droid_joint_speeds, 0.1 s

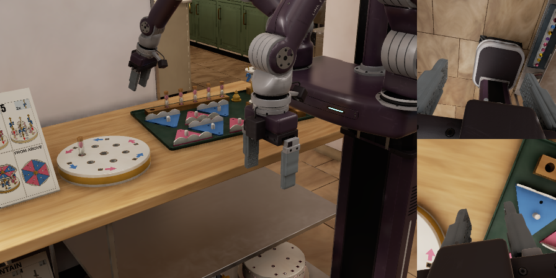R joints 67 46 20 72 2 20 -3, 281 -705 972, 15 -33 -93, -91 -40 -1, 44. L joints -3 22 19 102 0 37 3, 440 167 1043, 0 0 -100, 0 -100 0, 94. Torso joints 794. Base. Camera 990 784 1466, -51 -76 -40, -82 56 -2

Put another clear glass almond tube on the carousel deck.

[0.47, 0.21, -0.13, -0.27, -0.06, 0.22, 0.06, 0.53, 0.00, 0.01, 0.00, -0.01, 0.00, 0.00, 0.00, 0.00, 0.000, 0.000, 0.000, 0.00]
